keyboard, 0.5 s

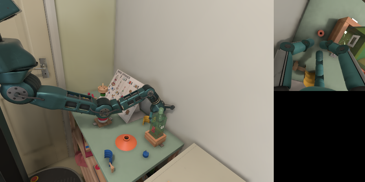R 199 540 665, 19 95 -27, -80 -1 -59, 19, tips 0 -22 153, 8 4 152, -19 11 153. Base. Camera 587, 5 43 90, 99 -11 0

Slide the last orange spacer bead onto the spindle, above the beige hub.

> d12 f13 s17 k1 e3 j2
